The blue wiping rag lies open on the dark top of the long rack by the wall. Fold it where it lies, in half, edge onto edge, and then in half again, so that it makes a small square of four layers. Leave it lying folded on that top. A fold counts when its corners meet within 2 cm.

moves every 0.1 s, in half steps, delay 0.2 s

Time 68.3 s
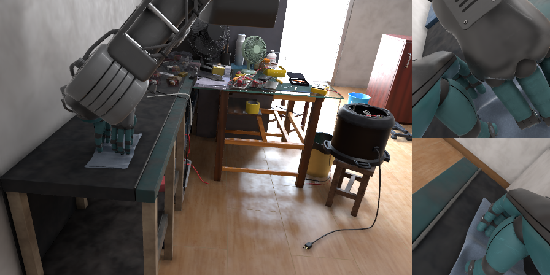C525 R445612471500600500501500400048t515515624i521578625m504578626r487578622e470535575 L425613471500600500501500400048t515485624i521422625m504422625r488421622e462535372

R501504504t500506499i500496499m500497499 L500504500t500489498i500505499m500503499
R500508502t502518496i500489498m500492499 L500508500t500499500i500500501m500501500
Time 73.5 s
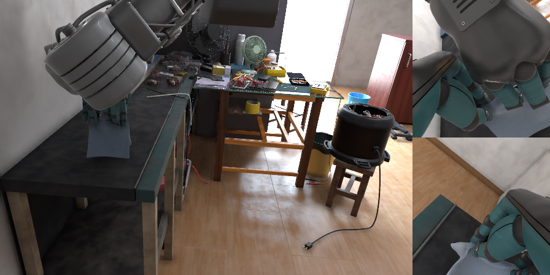C525 R445585456500600500501500400000t514539625i522551626m504551626r487547622e462534568 L425586458500600500501500400000t517465624i522451625m506454625r488453621e464522356

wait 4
R501500520486500500500 L499502522484500500500
R500502542470500500500 L500502544468500500500
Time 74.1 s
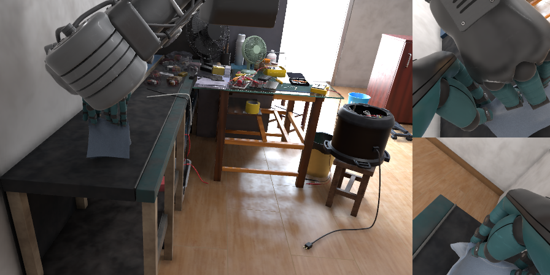C525 R445585456500600500501500400000t514539625i522551626m504551626r487547622e462534568 L425586458500600500501500400000t517465624i522451625m506454625r488453621e464522356

R501504569458498498500 L499502568458500500500
R500506575452498498500 L498504572454500500500
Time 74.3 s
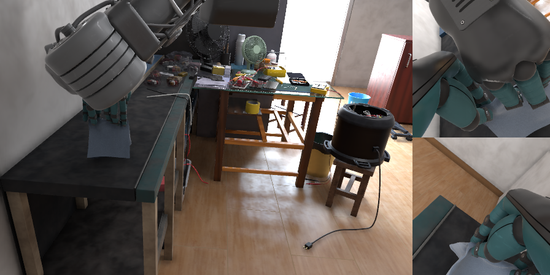C525 R445585456500600499501499400000t514539625i522551626m504551626r487547622e463534570 L425586457500600499501499400000t517466624i522451625m506454625r488453621e462523358

R497510568454500500500e575476574 L499508566454500500500
R498516562458502498500e588500548 L498512562458500500500
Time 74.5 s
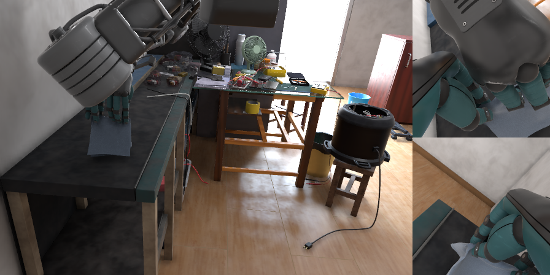C525 R445585463501598482502482402000t514539625i522551626m504551626r487547622e469531580 L425586464500598482501482402000t517466624i522451625m506454625r488453621e455525367

R500522561468502500500e585510529 L502520561468500500500
R500530561 L502528559484500500500
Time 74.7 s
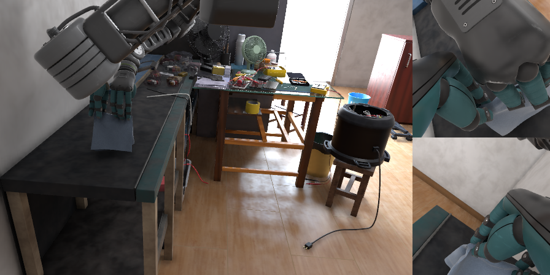C525 R445585468501595469502469405000t514539625i522551626m504551626r487547622e476528588 L425587470501595469501469405000t517466624i522451625m506454625r488453621e448526380

R501538557 L499538556
R499546552 L497544552
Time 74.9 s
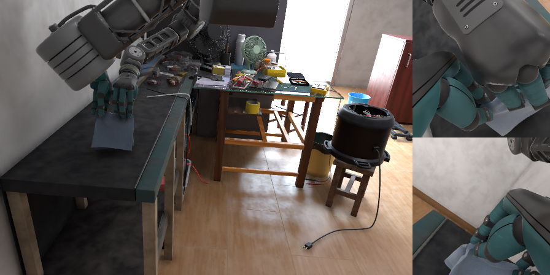C525 R445587476501589454501454411000t514539625i522551626m504551626r487547622e485529592 L425589477501589454501454411000t517466624i522451625m506454625r488453621e444527392

R500550548 L499548550
R502550549 L502550549
